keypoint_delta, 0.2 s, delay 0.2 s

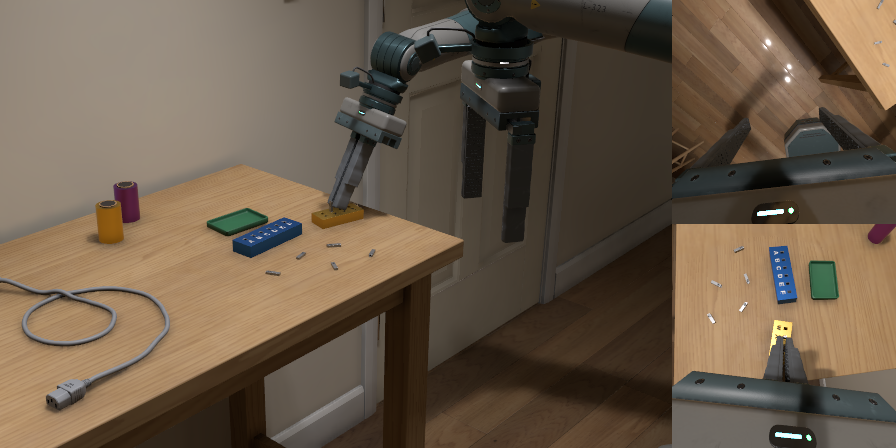R 3 627 1558, -37 89 -24, -54 0 84, 5. L 184 451 1094, 0 100 0, -21 0 98, 128. Camera 660, 0 40 92, 100 0 0

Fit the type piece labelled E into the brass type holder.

R500500500505501492494501508 L500500500500499500500499500
